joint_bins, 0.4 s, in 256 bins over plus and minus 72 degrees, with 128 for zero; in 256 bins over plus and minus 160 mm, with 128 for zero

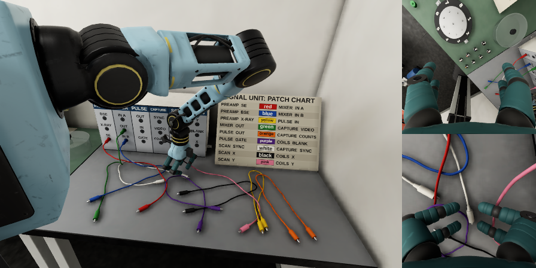R joints 18 93 -62 111 -106 46 -89, 307 -441 22, 3 2 -100, 40 -91 0, 26, tips 19 -21 109, 19 21 109, -19 21 109, -19 -21 109. L joints 125 16 -125 70 -50 83 -32, 547 106 361, 0 0 -100, 29 -96 0, 112, tips 19 66 131, 19 -66 131, -19 -66 131, -19 66 131. Torso joints 771. Base. Camera -256 -198 520, 76 -44 -48, -49 -87 3

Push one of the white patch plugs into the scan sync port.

128 122 128 122 126 128 127 59 128 128 128 128 128 128 128 128 128 128 128 128 128 128 128 128 128 128 128 255 128 128 128 128 128 128 128 128 128 128 128 128 128 128 128 128
